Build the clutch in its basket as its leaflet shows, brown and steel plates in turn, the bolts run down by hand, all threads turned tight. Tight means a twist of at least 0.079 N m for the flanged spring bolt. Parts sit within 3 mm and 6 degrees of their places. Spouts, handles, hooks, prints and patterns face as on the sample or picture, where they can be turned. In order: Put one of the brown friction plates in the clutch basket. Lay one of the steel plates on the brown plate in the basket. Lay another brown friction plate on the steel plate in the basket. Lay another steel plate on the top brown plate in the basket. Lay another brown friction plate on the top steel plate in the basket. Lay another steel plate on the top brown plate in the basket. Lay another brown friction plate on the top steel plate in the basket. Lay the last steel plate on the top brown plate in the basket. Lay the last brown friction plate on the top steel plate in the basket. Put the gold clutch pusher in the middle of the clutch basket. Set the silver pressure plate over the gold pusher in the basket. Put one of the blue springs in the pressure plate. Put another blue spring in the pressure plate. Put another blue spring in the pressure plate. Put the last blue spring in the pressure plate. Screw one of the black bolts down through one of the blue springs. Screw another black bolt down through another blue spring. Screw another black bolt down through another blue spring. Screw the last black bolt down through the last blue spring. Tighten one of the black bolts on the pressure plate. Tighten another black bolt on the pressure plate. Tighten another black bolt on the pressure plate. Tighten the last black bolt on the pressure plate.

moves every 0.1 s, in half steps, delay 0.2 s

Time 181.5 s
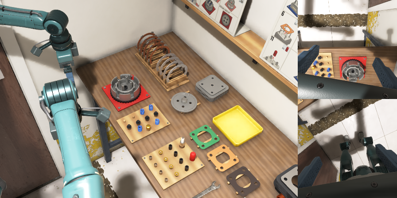C549 R452678364500600500530500405110e473636293 L428698454499600499470500596110e353638460

hold
R500504500 L500504500
R500518500e500518500 L500518500e500518500
R500534500e500536500 L500536500e500536500
R500548500e500546500 L500548500e500546500
R500554500e502548500 L500552500e500546500
R500550500e502546500 L500550500e500544500
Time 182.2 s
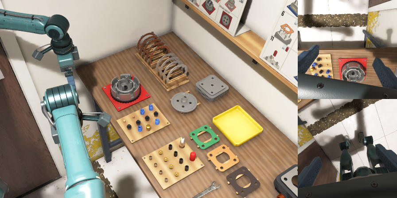C549 R452684364500600500530500405110e473640293 L428704454499600499470500596110e353642460

R500540500e500542500 L500542500e500542500
R500540500e500542500 L500542500e500542500
R500538500e500540500 L500538500e500540500
R500526500e498532500 L500526500e500536498
R500510500
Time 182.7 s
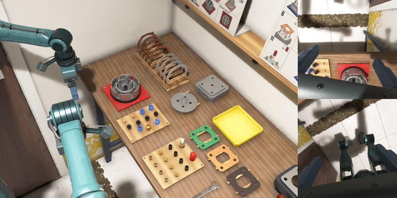C549 R452697364500600500530500405110e473654293 L428718454499600499470500596110e353656460

hold
hold
hold
hold
B502500500
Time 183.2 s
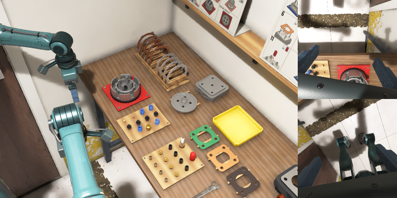C549 R452698364500600500530500405110e473656293 L428719454499600499470500596110e353658460

B510502501
B524505502
B539507503
B550509503
B556510504
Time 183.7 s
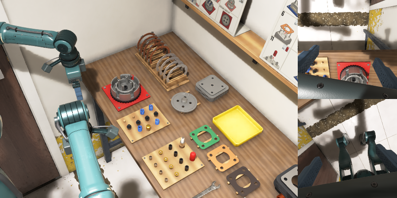C549 R457698367500600500530500405110e477656295 L433718457500600500470500595110e357658462

B557511504
B554510504
B546508503
B534506502
B520504501
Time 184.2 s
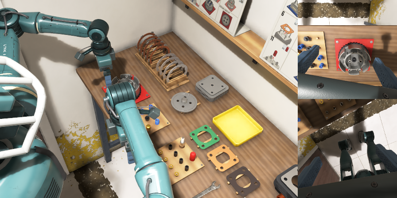C549 R486699384500600500532500405110e508656313 L460719474499600499469501595110e385658477

hold
hold
hold
hold
hold
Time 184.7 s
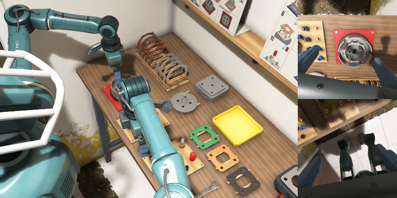C549 R490699386500600500532500405110e512656316 L464718476499600499469500595110e389658480

hold
hold
hold
L501502508502496498500
L502504520504486496500
L505506535509476493500
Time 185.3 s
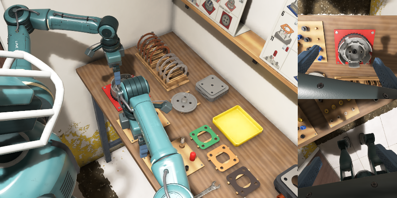C549 R490699386500600500532500405110e512656316 L464719476499600500468500595110e389659480

L505508551511466487500
L508512563514456483500
L509516573516448480500e481554506
L512518580518440478500e487562507
L516522584519434474500e493568505
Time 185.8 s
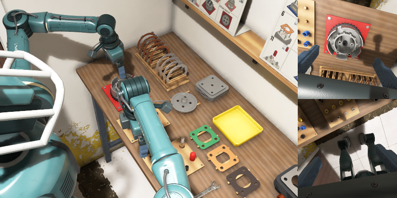C549 R490699386500600500532500405110e512656316 L465721487507599509445497584110e386664481

Re500504500 L520526584517430470500e498570504
L528524581518430464500e508572503
L537522574518430462500e516578500
L548518563516434457500e530578499
L555514554517436453500e539574496
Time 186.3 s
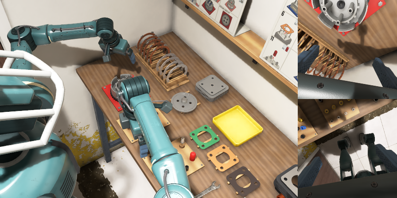C549 R490699386500600500532500405110e512656316 L470727509520592533407507537110e385682482

L566506541517442451500e549566495
L575494530515448449500e557556494
L581484518515456449500e561548492
L582474506515464451500e561540490
L581466498513470451500e562532488
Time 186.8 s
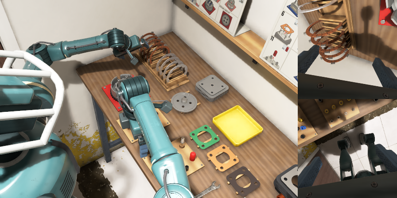C549 R490699386500600500532500405110e512656316 L486729522530575559412545486110e396701481

L575462492513476455500e558524488
L566462487512482461500e549516489
L554464485509488467500e543512490
L541470488507492475500e531508493
L527478491504494482500e521502496
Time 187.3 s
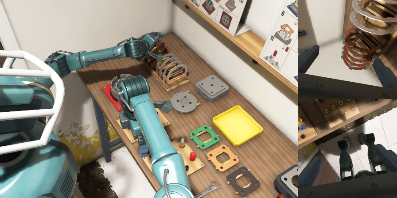C549 R490699386500600500532500405110e512656316 L506721522538552576444579474110e412709478

L513488495
hold
hold
hold
hold
hold
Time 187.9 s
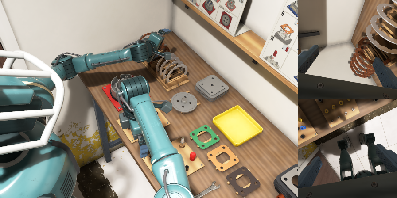C549 R490699386500600500532500405110e512656316 L513716520541545579457586474110e417710477

hold
L498500500
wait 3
R503496486 L504510504500500500460
R509490471 L505522511500500500460
R517482449 L507528513500500502460
R523478436 L505528515500498502460
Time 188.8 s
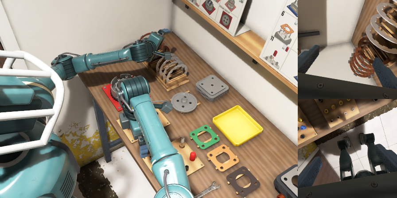C549 R490698385500600500532500405110e513656313 L513717521541545579457586474100e417711476

R523476430 L505528513500498502460
R521476432e497482429 L507528513500500502460
R517482447e490470439 L507528515502500502461
R510488465e492480461 L506526517
R504494484e496494481 L508528519
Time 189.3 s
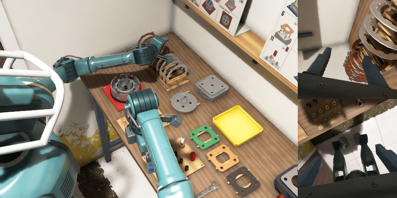C549 R496692368500600501532500405110e513653295 L514725524540545580455585474055e419713475

R502498496 L510528523
L510526523
R500500500 L510518519
L507510511
hold
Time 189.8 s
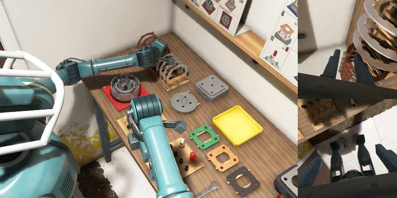C549 R497691365500600500532500405110e513652293 L516731530540545580455585474030e421715474

hold
hold
hold
L501502508
L503504514
L504506519498498502500
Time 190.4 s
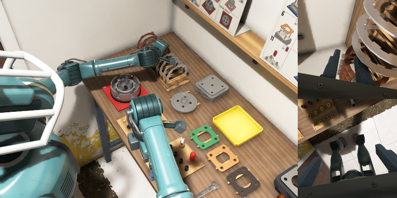C549 R497691364500600500532500405110e513652293 L517733532540545580455586474030e422715473

L506506519
L506506517
L505506513500500500470
L501504508
hold
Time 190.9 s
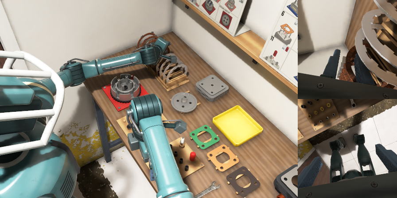C549 R497691365500600500532500405110e513652293 L519734536539546580455585473030e425715473

hold
L500496500
L498484500
L498466500
L496446498e495478512
